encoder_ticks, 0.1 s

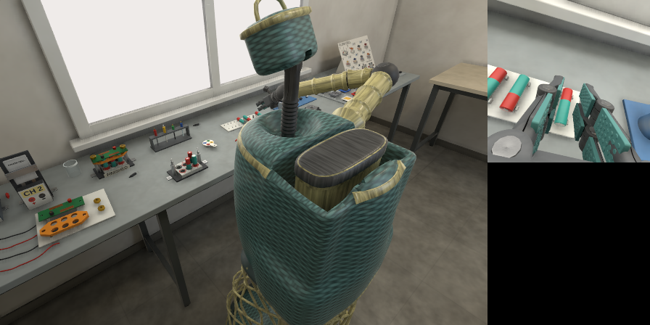R joints 149 75 18 115 45 34 66, 773 -527 939, 81 -2 -59, -3 -100 0, 25. Torso joints 566. Base. Camera -427 508 1637, 66 -48 -58, -61 -79 -3
3749,2902,2247,3361,2565,2434,2800,25,566,0,0,2048

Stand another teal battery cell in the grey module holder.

3716,2913,2265,3360,2510,2435,2837,25,566,0,0,2048
